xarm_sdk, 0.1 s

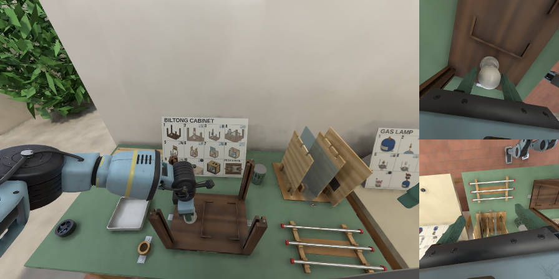R 265 -467 379, 0 1 -100, 1 100 1, 110. L 433 44 79, 0 0 -100, -100 1 0, 52. Base. Head -6 40. Camera 154 -8 661, 76 -7 -64, -10 -100 0
right.set_servo_cartesian([265.0, -466.5, 378.7, 179.6, -0.1, 179.4])
right.set_gripper_position(850)
left.set_servo_cartesian([432.9, 43.7, 79.2, -179.9, 0.3, -90.4])
left.set_gripper_position(405)
base.move(0.0, 0.0, 0.0)
head.move(-5.6, 40.2)

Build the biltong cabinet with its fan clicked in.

right.set_servo_cartesian([265.1, -466.4, 378.6, 179.6, -0.1, 179.4])
left.set_servo_cartesian([432.7, 43.7, 78.9, -179.9, 0.2, -65.4])
base.move(-0.1, 0.3, 0.0)
head.move(-5.6, 40.3)
